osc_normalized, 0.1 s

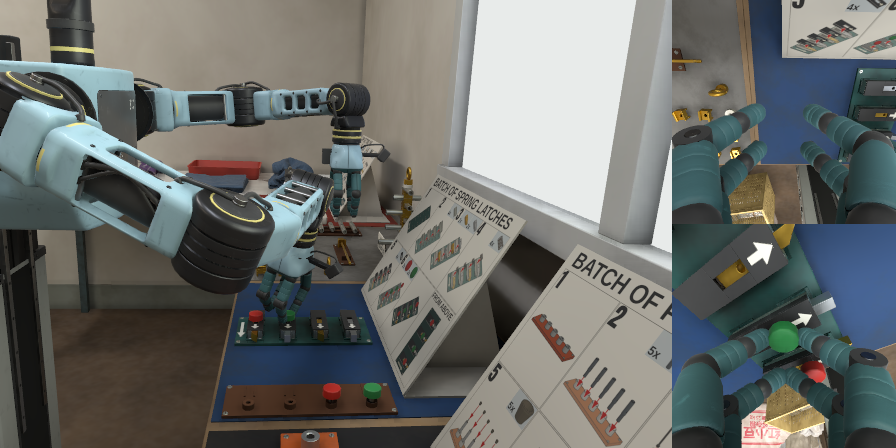R 376 -4 47, -20 13 -97, -52 -86 0, 18, tips 18 -17 130, 19 17 131, -19 7 127, -19 -5 127. L 506 197 189, 0 -1 -100, 0 -100 1, 30, tips 19 23 131, 19 -23 131, -19 -23 131, -19 23 131. Base. Camera 371 -888 419, 11 97 -24, 99 -10 4

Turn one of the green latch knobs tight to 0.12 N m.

[0.020, 0.008, 0.003, 0.004, 0.003, -0.346, 0.93, 0.000, 0.000, 0.000, 0.000, 0.000, 0.000, 0.000, 0.000, 0.000, 0.000, 0.000, 0.000, 0.000, 0.000, 0.000, 0.000, 0.000, 0.000, 0.46, 0.000, 0.000, 0.000, 0.000, 0.000, 0.000, 0.000, 0.000, 0.000, 0.000, 0.000, 0.000, 0.000, 0.000, 0.000]
